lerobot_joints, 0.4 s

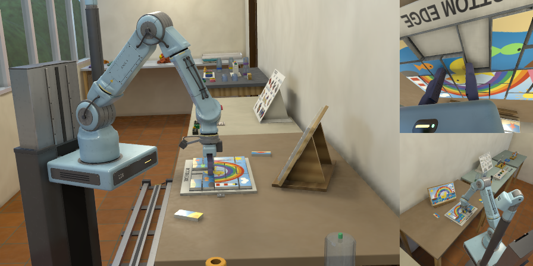R joints 1 38 9 119 -37 28 2, 507 24 28, 5 -11 -99, -42 90 -12, 41. Torso joints 540. Base. Camera 1148 -1311 532, -44 86 -25, 90 44 -4
{"j1.pos": 0.9, "j2.pos": 37.6, "j3.pos": 8.7, "j4.pos": 119.4, "j5.pos": -37.2, "j6.pos": 28.0, "j7.pos": 1.7, "grip.pos": 57, "t1.pos": 539.5, "forward.pos": 0.0, "left.pos": 0.0, "turn_left.pos": 0.0}

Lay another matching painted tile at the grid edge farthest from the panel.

{"j1.pos": 2.5, "j2.pos": 35.2, "j3.pos": 10.4, "j4.pos": 119.1, "j5.pos": -36.5, "j6.pos": 31.2, "j7.pos": -1.2, "grip.pos": 57, "t1.pos": 539.5, "forward.pos": 0.0, "left.pos": 0.0, "turn_left.pos": 0.0}
